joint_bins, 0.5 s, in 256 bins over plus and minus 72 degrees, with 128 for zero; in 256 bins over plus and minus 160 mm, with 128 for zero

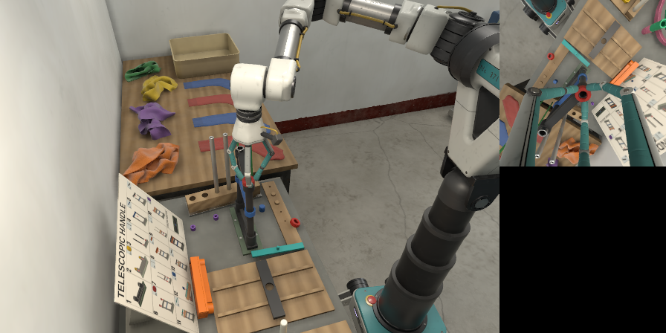R joints 102 35 -110 110 95 -75 54, 552 -107 300, 0 0 -100, 95 31 0, 26, tips 0 -16 198, 16 5 198, -19 16 199. Torso joints 473. Base. Camera 610 594 951, -6 -76 -65, -100 10 -2

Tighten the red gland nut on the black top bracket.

128 128 128 128 127 128 120 18 128 120 131 144 125 133 117 145 135 128 128 128 128
